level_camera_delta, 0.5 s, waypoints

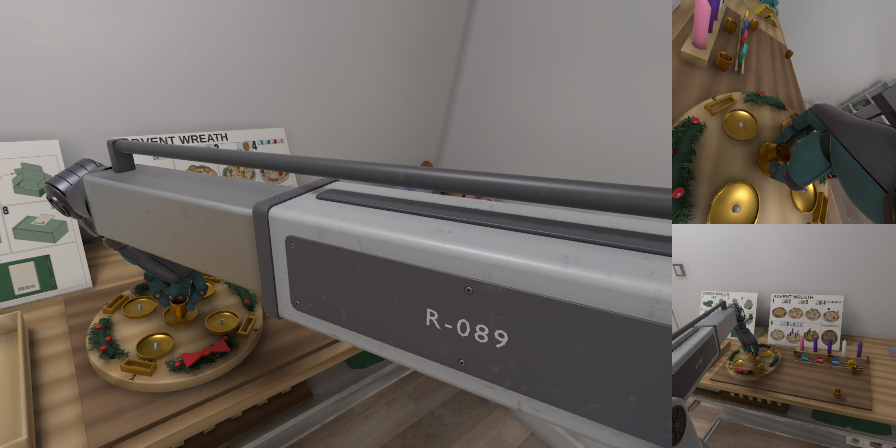R -230 423 529, 0 100 0, 100 0 7, 26, tips 15 27 122, 24 67 123, 6 69 123, -8 28 65, -17 31 55. Base. Camera 493, 4 43 90, 100 -10 0

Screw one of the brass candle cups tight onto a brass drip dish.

R499500498501391500508t500495499i500504500m500505499r500501504l500500504 B500500500
